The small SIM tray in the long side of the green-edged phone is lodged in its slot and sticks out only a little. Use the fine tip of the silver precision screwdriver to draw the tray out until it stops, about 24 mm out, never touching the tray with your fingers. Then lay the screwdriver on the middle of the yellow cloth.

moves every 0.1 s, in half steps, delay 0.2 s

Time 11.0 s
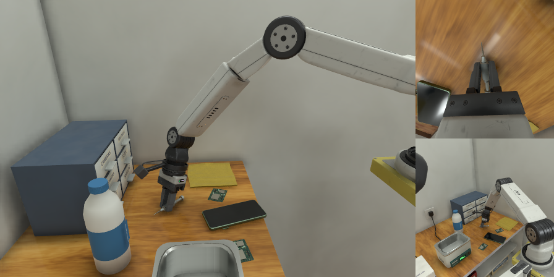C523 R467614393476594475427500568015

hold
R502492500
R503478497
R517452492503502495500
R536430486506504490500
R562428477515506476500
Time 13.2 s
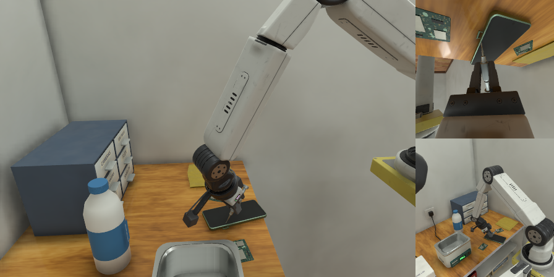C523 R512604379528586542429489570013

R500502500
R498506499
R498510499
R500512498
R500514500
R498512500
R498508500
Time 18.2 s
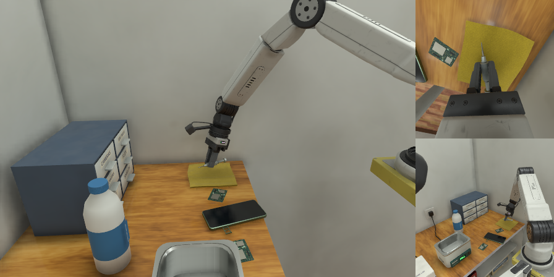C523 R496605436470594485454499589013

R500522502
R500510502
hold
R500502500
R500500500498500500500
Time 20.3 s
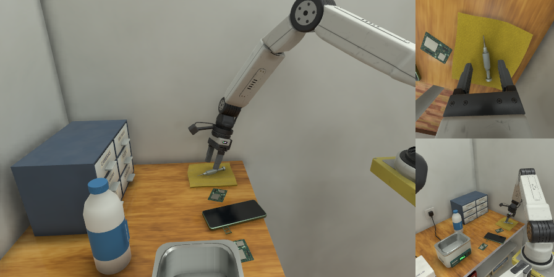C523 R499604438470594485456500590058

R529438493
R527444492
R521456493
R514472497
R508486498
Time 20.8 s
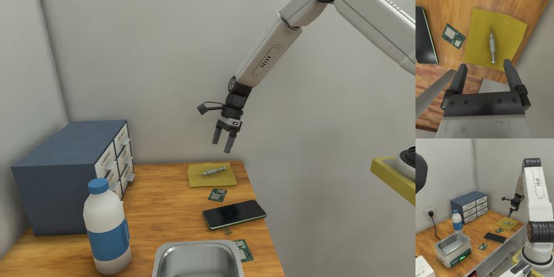C523 R506589437470594485456500590068

hold
hold
hold
hold
hold
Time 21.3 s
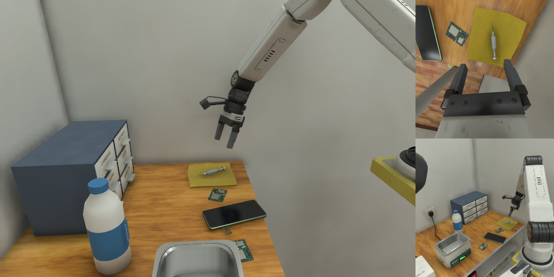C523 R508585436470594485456500590068

hold
hold
hold
hold
hold
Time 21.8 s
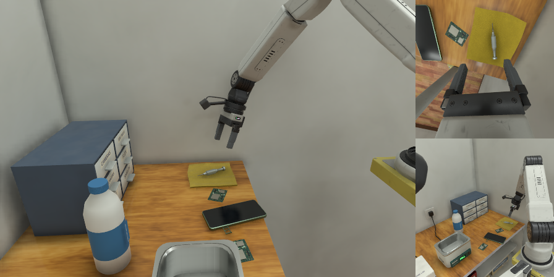C523 R508585436470594485456500590068

hold
hold
hold
hold
hold
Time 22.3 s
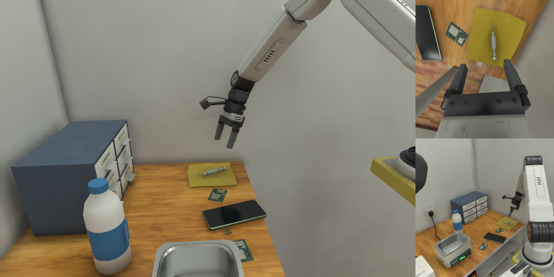C523 R508585436470594485456500590068

hold
hold
hold
hold
hold
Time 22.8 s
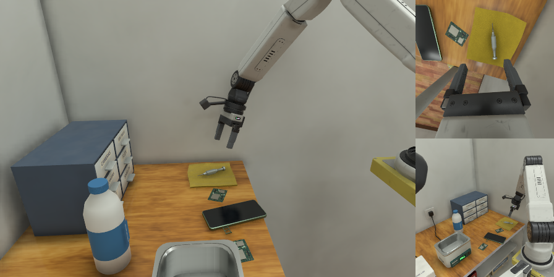C523 R508585436470594485456500590068

done
